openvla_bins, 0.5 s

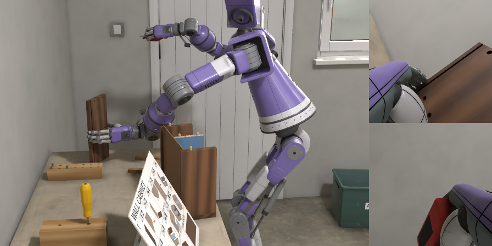R -163 -427 2547, -56 11 82, -83 1 -56, 33, tips -4 22 121, 21 65 124, 4 74 127, -16 67 122. L -356 27 2085, -92 -11 37, 39 -28 88, 96, tips 15 21 119, 21 -111 121, 4 -110 124, -13 -109 121. Base. Camera 791, -1 -96 -29

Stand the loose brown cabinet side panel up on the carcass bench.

128 128 128 128 128 128 47 128 128 128 128 128 128 128 128 128 128 128 128 128 134 129 124 127 127 255 129 128 128 127 129 128 128 128 128 128 128 128 128 128 128
